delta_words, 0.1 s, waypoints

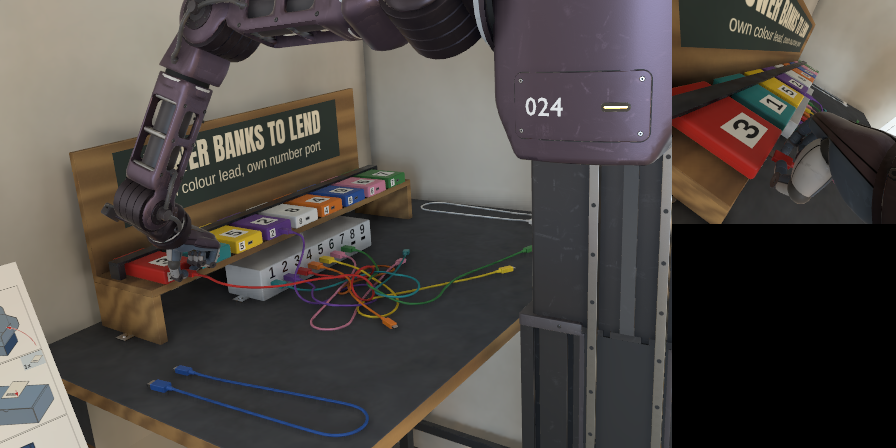R -264 384 1068, -17 96 24, 56 -10 82, 2, tips 14 28 90, 15 48 93, 6 38 53, -9 36 47, -18 35 43. Base. Camera 1322, -2 29 96, 100 9 0

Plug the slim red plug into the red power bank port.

R left 6 away 1 tipnear 4 tipleft 4 close 2t505524483i506478482m500499501r500500500l500500500 B499500500
